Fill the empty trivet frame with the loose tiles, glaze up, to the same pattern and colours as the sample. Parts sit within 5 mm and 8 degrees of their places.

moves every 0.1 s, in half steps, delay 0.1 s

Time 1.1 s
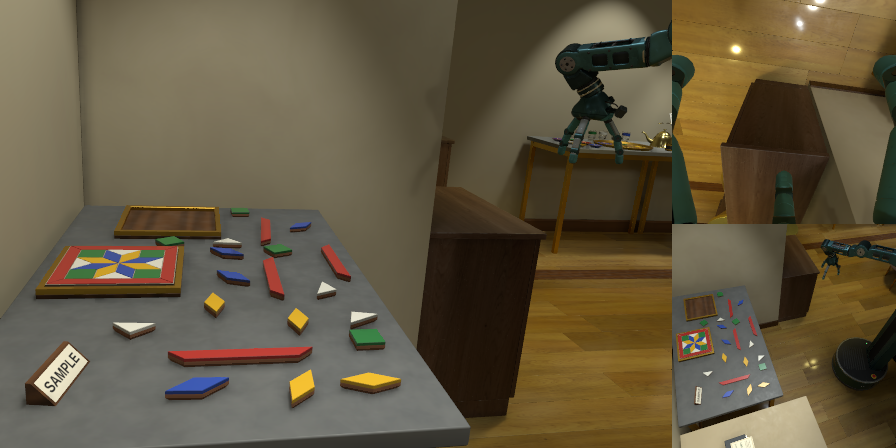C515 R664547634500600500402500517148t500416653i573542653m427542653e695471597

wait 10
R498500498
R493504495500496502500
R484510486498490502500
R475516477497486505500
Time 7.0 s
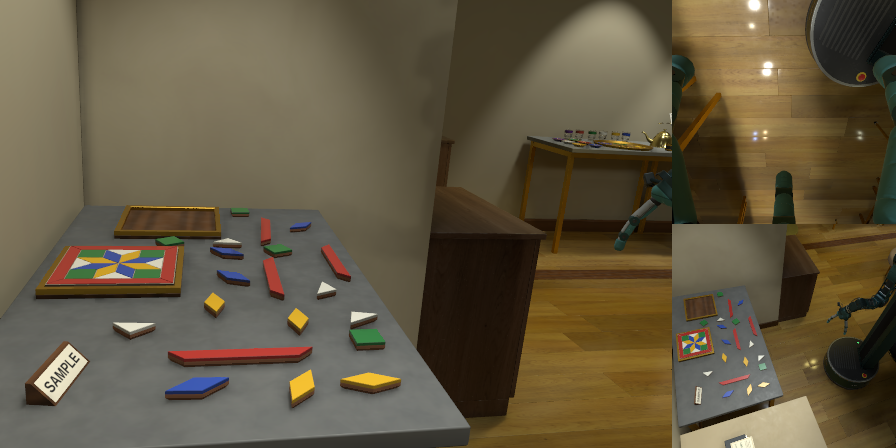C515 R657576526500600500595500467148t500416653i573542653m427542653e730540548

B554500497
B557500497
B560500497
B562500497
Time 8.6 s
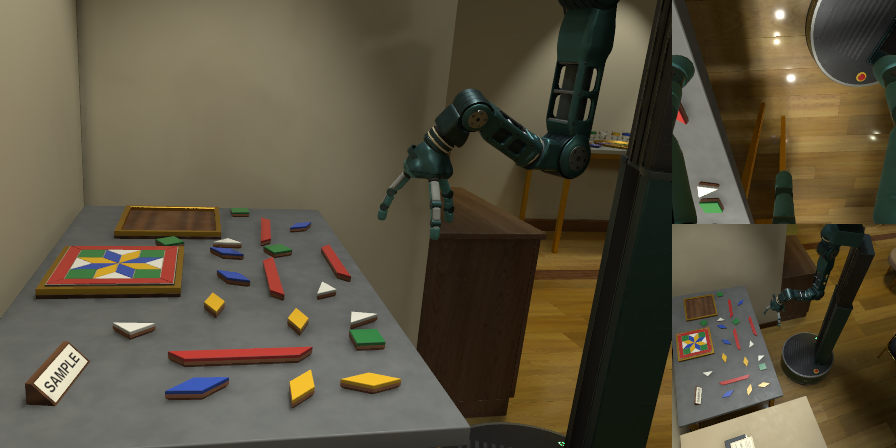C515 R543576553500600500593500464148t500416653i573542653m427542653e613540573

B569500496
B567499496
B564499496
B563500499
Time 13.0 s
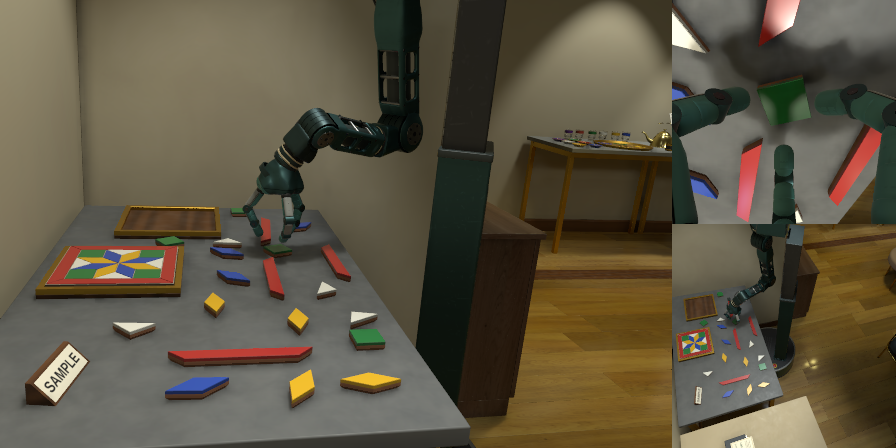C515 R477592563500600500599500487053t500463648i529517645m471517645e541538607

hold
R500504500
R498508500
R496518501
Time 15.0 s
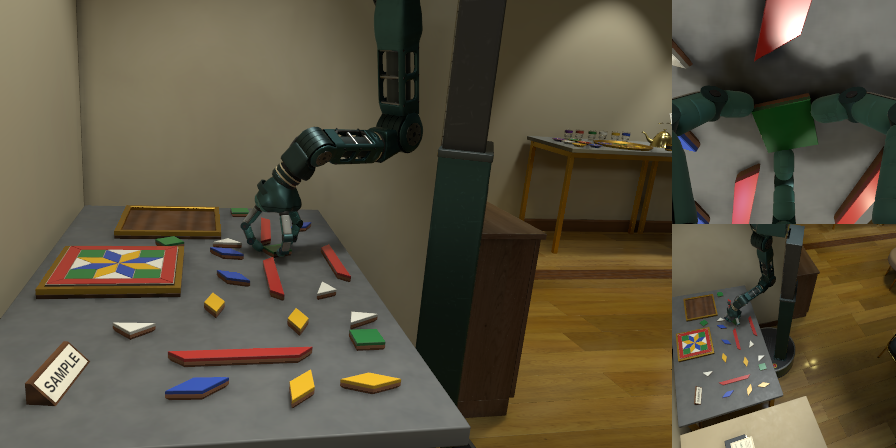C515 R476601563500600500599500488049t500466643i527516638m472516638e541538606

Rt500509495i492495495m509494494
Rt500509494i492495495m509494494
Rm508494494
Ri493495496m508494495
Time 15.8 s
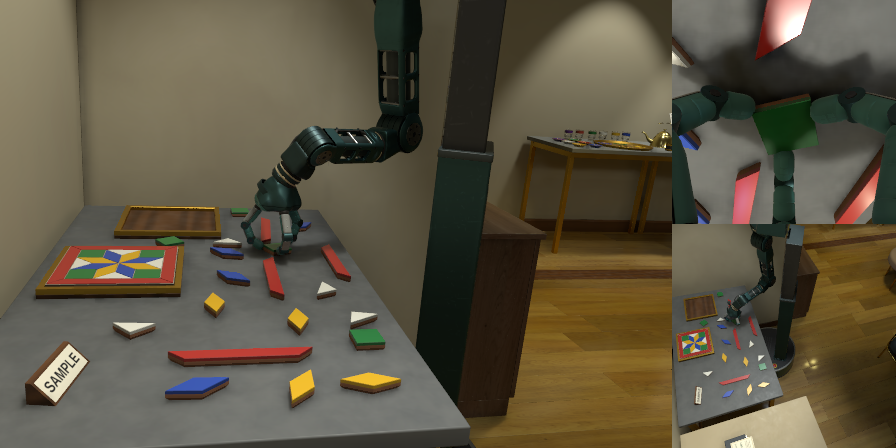C515 R476599563500600500599500488048t500466640i527516637m472516637e541538606

R498472500i493495496m508494496
R488470501500504500500i493494496m507494496
R474474502500508500500t500509496i494494497m507493497
R448480507500512500500i494494497m507493497
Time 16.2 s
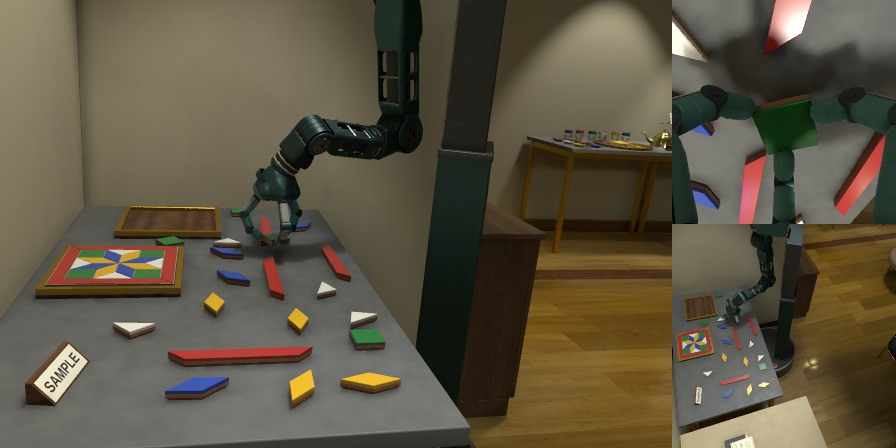C515 R472593563500600500599500484048t500466640i527516637m472516637e540538604

R423486515502518500500i494494497m507493497
R406494527502522500500i494494497m507493496
R396498540500524500500i494494497m507493496
R399498551500524500500i494494497m507493496
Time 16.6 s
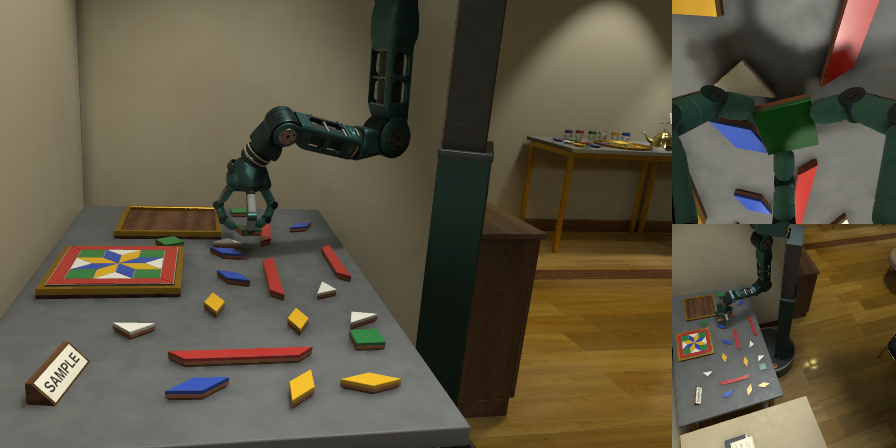C515 R451592570501600500595499467048t500466640i527516637m472516637e529540594

R405498562500524502500i494494497m507493497
R428500580500524502500i494494497m507493497
R446504590502524502500i494494497m507493497
R445506574502518502500i494494497m506493497
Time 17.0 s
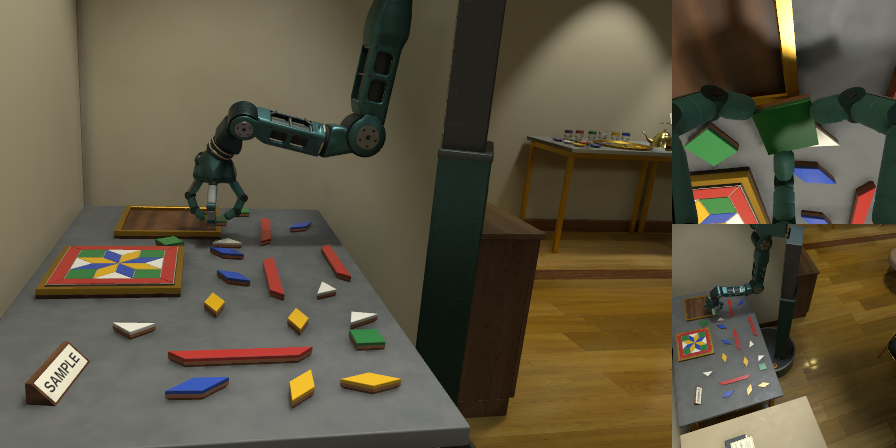C515 R437593585501600500588499453048t500466640i527516637m472516637e516539591

R435506549500512502500i495494497m506493497
R445506529500508502500i495494497m506493497
R467504516i495494497m506493497
R487502507502502500500i495494498m506493497
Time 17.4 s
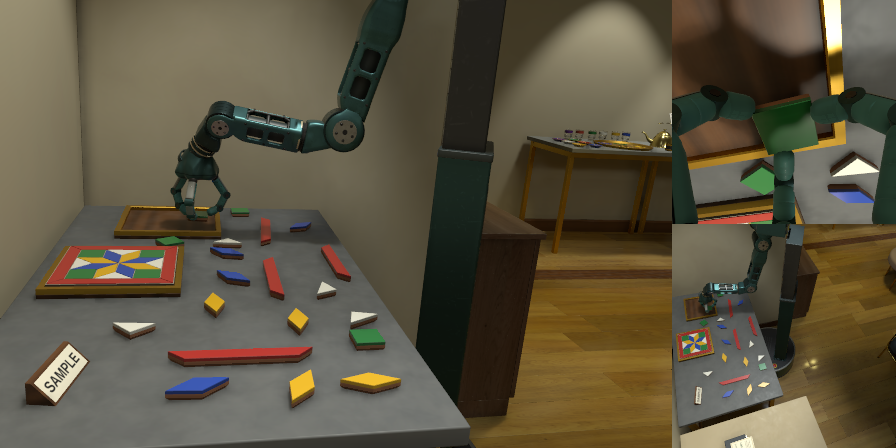C515 R425594593500600500585500447048t500466640i527516637m472516637e506537591

Ri495494498m506493497
R502500500500500502500i495494498m506493497
Ri495494497m506493497
Ri495494497m506493497
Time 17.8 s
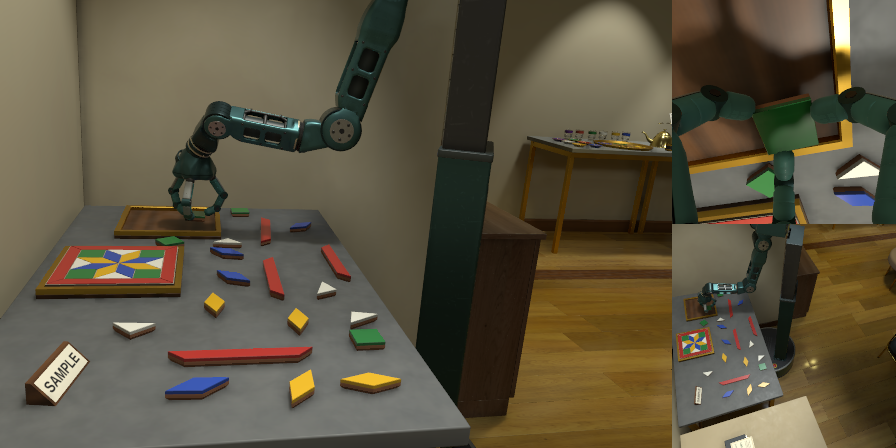C515 R425594593500600500585500447048t500466640i527516638m472516637e506537591

Ri495494497m506493497
Ri495494497m506493497
Ri495494497m506493497
R500506500i495494497m506493497
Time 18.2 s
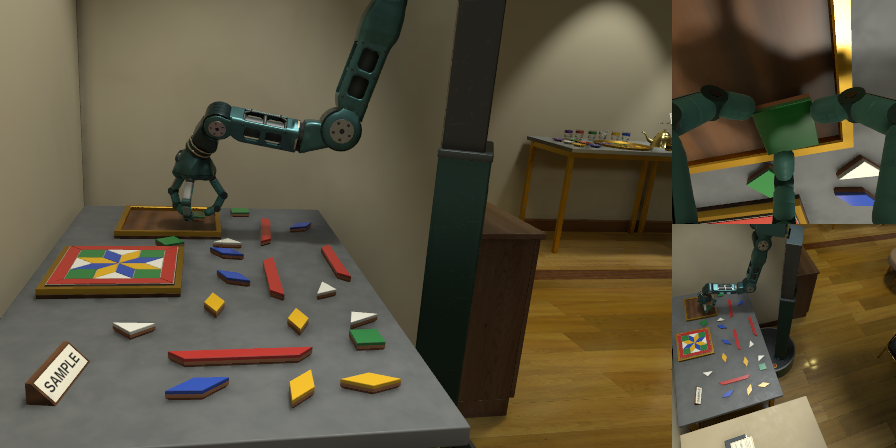C515 R425594593500600500585500447048t500466640i527516638m472516637e506537591

R500512500i495494497m506493497
R500514500i495494497m506493497
R500516500i495494497m506493497
R500520500i495494497m506493497
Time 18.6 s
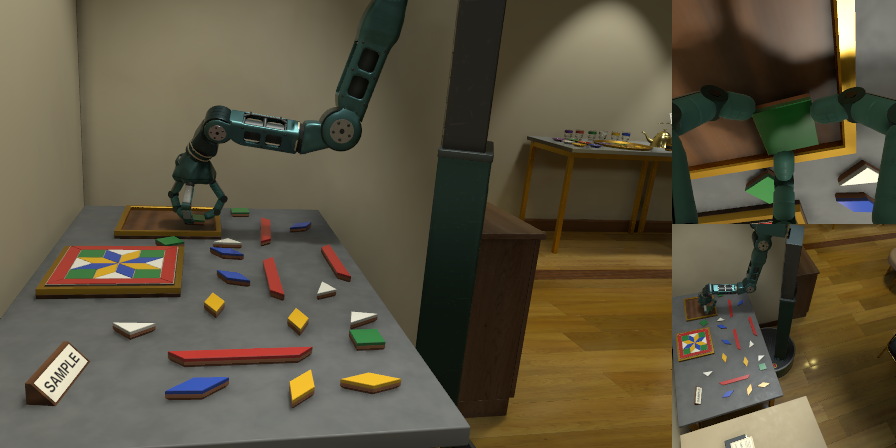C515 R425597593500600500585500447048t500466640i527516638m472516637e506537591

R500516500i495494497m506493497
Ri495494497m506493497
Ri495494497m506493497
R500500500i495494497m506493497
Ri495494497m506493497
R500496500i495494497m506493497
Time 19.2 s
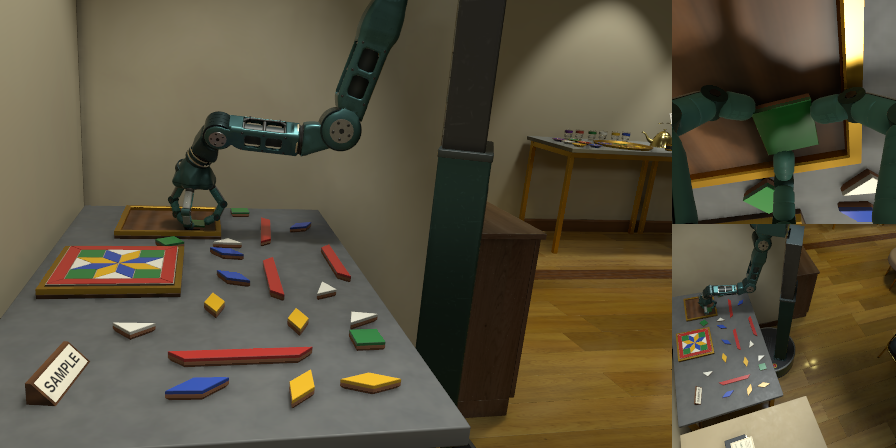C515 R425599593500600500585500447048t500466640i527516637m472516637e506537591

R500488500i495494497m506493497
R500482500i495494497m506493497
R500480500i495494497m506493497
R502482500i495494497m506493497
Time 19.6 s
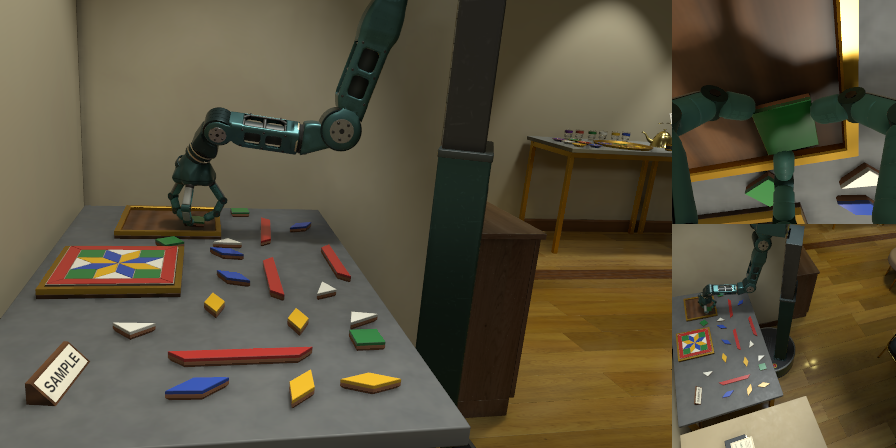C515 R425596593500600500585500447048t500466640i527516637m472516637e506537591

R500486500i495494497m506493497
R500492500i495494497m506493497
Ri495494497m506493497
R500498500i495494497m506493497
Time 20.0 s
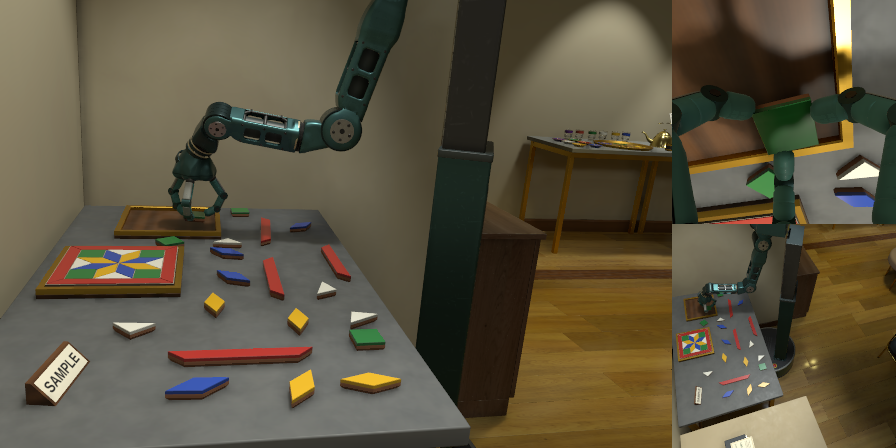C515 R425594593500600500585500447048t500466640i527516637m472516637e506537591

Ri495494497m506493497
Ri495494497m506493497
R500502502i495494497m506493497
R500506502i495494497m506493497
R500512500500500498500i495494497m506493497
R500514500i495494497m506493497
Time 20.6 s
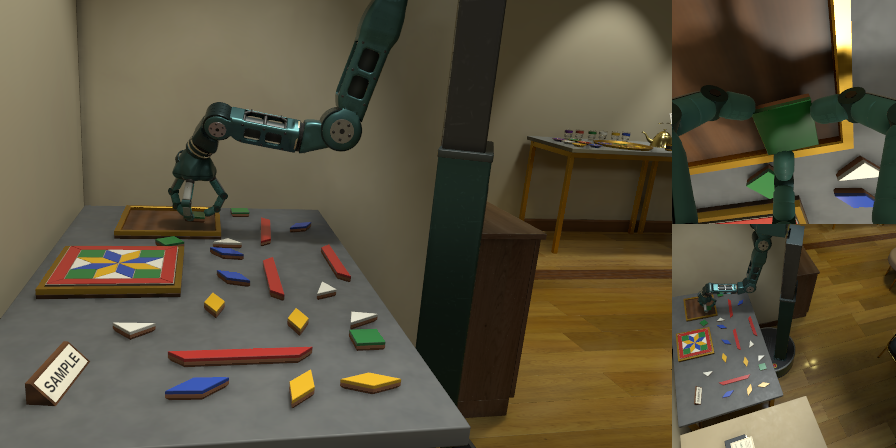C515 R425595594500600500585500447048t500466640i527516637m472516637e506537591

R500516500i495494497m506493497
R500518500i495494497m506493497
R500516500i495494497m506493497
Ri495494497m506493497
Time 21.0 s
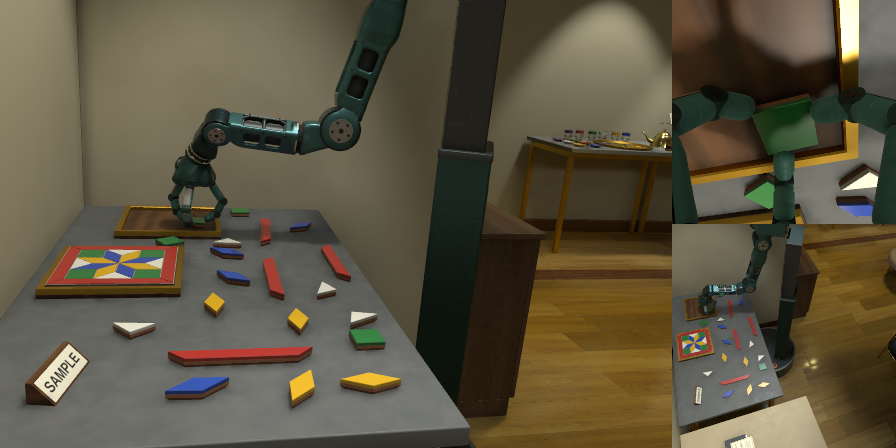C515 R425599593501600500585499447048t500466640i527516637m472516637e505537591

Ri495494497m506493497
Ri495494497m506493497
Ri495494497m506493497
Rt500504499i497497499m503496499
Rt500501500i499500500m501500500
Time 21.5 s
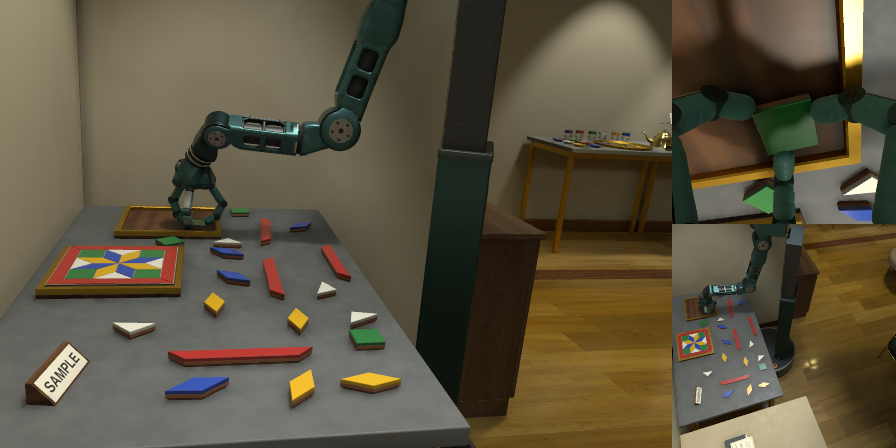C515 R425599593500600500585500447049t500466641i527516638m472516638e505537591

Rt500499500i501500501m499500501
Rt500499502i501501503m499501503
Rt500498504i502501504m498501504
Ri502501505m498501505
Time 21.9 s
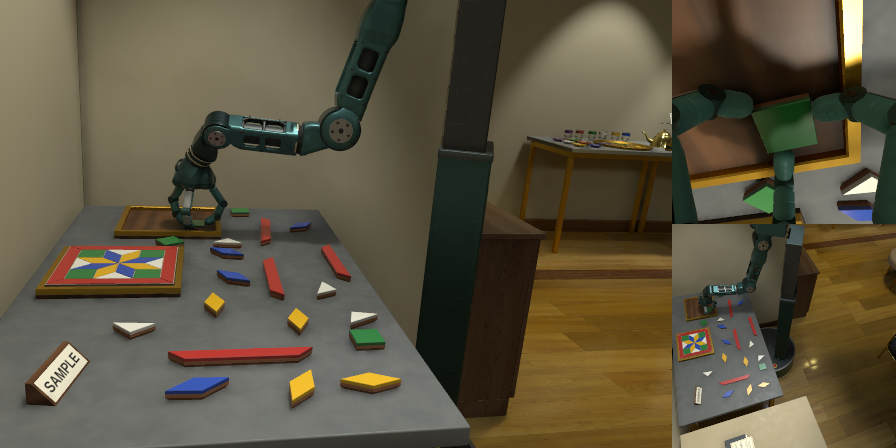C515 R425599593500600500585500447053t500464643i529517641m470517641e505537591

Rt500498503i502501504m498501504
Rt500499501i502501503m498501503
hold
Rt500498499
hold
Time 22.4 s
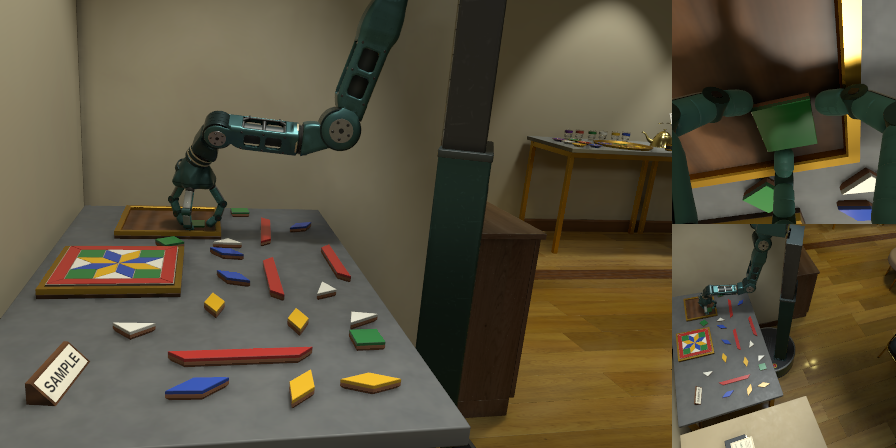C515 R425599593500600500585500447058t500462644i532518645m467519645e505537591

Rt500498500
Rt500499502
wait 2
R500484500i501501501
R500466498500500500500t500498502
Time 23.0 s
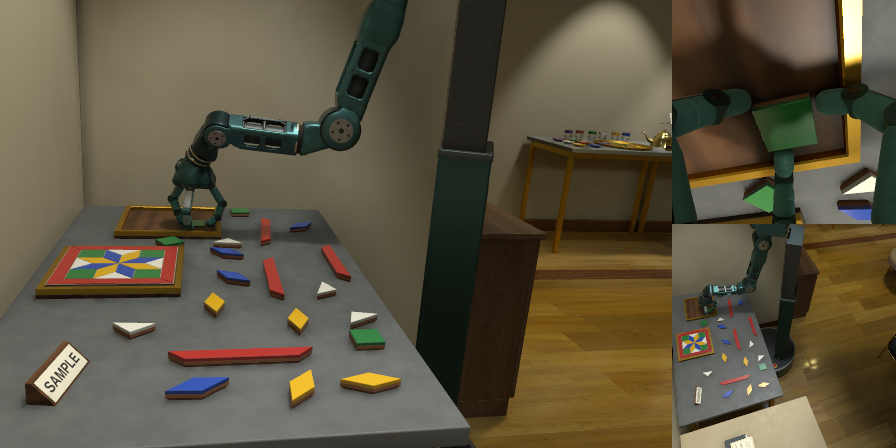C515 R425599593500600500585500447059t500462646i532518645m467519645e506537591

R496468491500496500500t500499501m499500501
R493482479500488500500t500500499
R486490458500478500500i501500500
R482494438500468500500
